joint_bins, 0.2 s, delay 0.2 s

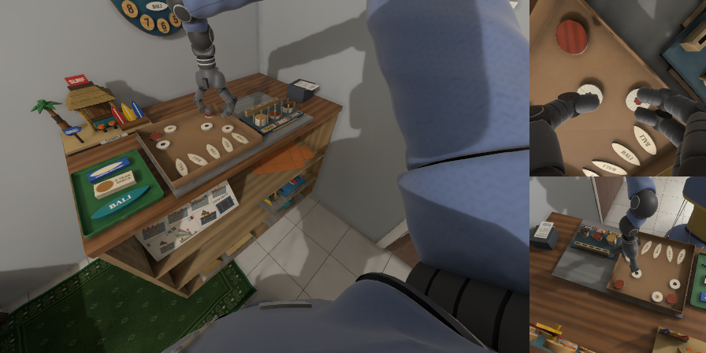R joints 122 11 -120 83 -70 33 -87, 850 12 79, 0 0 -100, -39 -92 0, 48, tips 0 -36 159, 15 34 160, -15 35 160. Torso joints 461. Base. Camera 133 -21 455, 65 -15 -74, -23 -97 0

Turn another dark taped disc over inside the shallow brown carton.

126 123 129 124 128 128 129 80 128 128 128 128 128 128 128 128 128 128 128 128 128
